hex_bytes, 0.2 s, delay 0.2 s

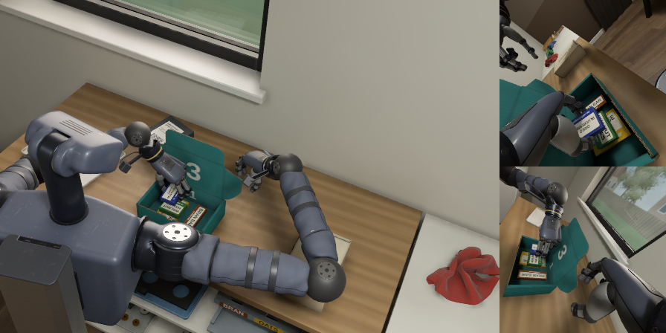R 89 1153 1121, -11 98 18, -51 -21 83, 45, tips 15 17 124, 24 77 125, 6 77 125, -10 40 66, -21 39 59. L -129 1282 1176, 6 99 12, -90 0 43, 44, tips 15 -17 125, 24 -76 126, 6 -76 125, -11 -43 56, -22 -42 51. Base. Camera 2160, 6 70 71, 100 -8 0

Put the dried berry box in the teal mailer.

80080080080080080087680080080080080080080080080080080080080080080080F7FF8A780B85B7FEB0A80080080080C7FB804800800800800800800800800800800800800
